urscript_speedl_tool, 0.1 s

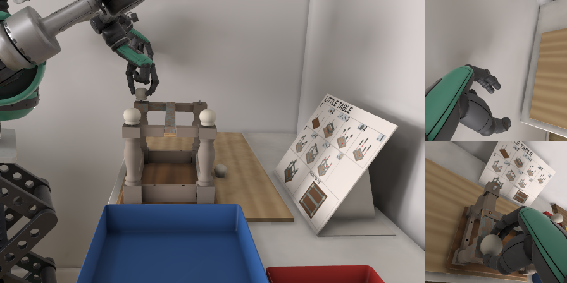R -203 199 1226, 0 100 2, 99 0 -17, 33, tips 16 21 125, 21 69 126, 4 68 125, -9 40 66, -21 39 60. L -280 158 1663, 0 100 -1, -71 0 -71, 53, tips 15 -12 125, 24 -80 126, 6 -81 126, -10 -40 66, -22 -39 60. Base. Camera 459, 1 27 96, 100 -4 0

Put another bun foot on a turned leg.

speedl(in_tool([0.005, 0.001, 0.017, 0.00, 0.00, 0.00]), a=5) # right
rq_move(207) # right
set_thumb([0.000, 0.000, 0.000]) # right
set_index([0.000, 0.000, 0.000]) # right
set_middle([0.000, 0.000, 0.000]) # right
set_ring([0.000, 0.000, 0.000]) # right
set_little([0.000, 0.000, 0.000]) # right
speedl(in_tool([0.000, 0.000, 0.000, 0.00, 0.00, 0.00]), a=5) # left
rq_move(113) # left
set_thumb([0.000, 0.000, 0.000]) # left
set_index([0.000, 0.000, 0.000]) # left
set_middle([0.000, 0.000, 0.000]) # left
set_ring([0.000, 0.000, 0.000]) # left
set_little([0.000, 0.000, 0.000]) # left
set_base([0.000, 0.000, 0.00])
